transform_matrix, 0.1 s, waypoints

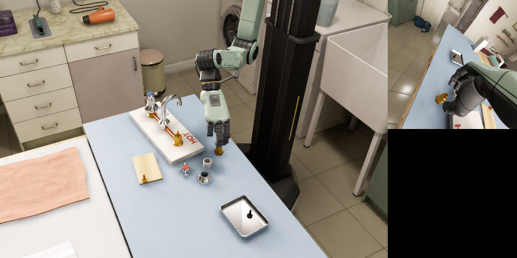R 463 354 86, 0 0 -100, 32 95 0, 47, tips 20 23 149, 31 89 150, 8 88 150, -13 48 80. Base. Camera 1003 1190 957, -36 -67 -65, -88 47 0
matrix: -0.947 0.321 0.002 0.463 0.321 0.947 -0.004 0.354 -0.003 -0.003 -1.000 0.086; gripper: 0.047; thumb: 0.020 0.023 0.149; index: 0.031 0.089 0.150; middle: 0.008 0.088 0.150; ring: -0.013 0.048 0.080
base: 0.000 0.000 0.000

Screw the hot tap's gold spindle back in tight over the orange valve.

matrix: -0.952 0.307 -0.003 0.460 0.307 0.952 0.000 0.357 0.003 -0.001 -1.000 0.085; gripper: 0.046; thumb: 0.020 0.024 0.149; index: 0.030 0.088 0.150; middle: 0.008 0.087 0.149; ring: -0.013 0.048 0.079
